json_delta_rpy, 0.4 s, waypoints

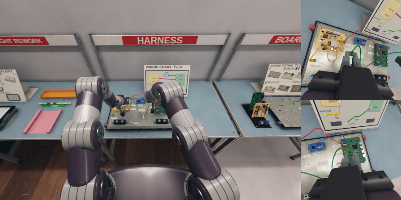R 642 -62 190, 57 -26 -78, -8 -96 26, 12. L 625 171 186, 61 -20 -77, -3 -97 23, 12. Base. Camera 24 0 906, 65 -1 -76, -1 -100 0

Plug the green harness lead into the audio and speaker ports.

{"right": {"position": {"x": -30.6, "y": 1.9, "z": -52.7}, "rotation": {"roll": 12.0, "pitch": -10.4, "yaw": 3.1}, "grip": 0.00}, "left": {"position": {"x": -109.1, "y": -20.4, "z": -62.2}, "rotation": {"roll": 10.7, "pitch": -8.4, "yaw": 1.9}, "grip": 0.00}, "base": {"forward": -0.1, "left": 0.0, "turn_left": 0.0}}
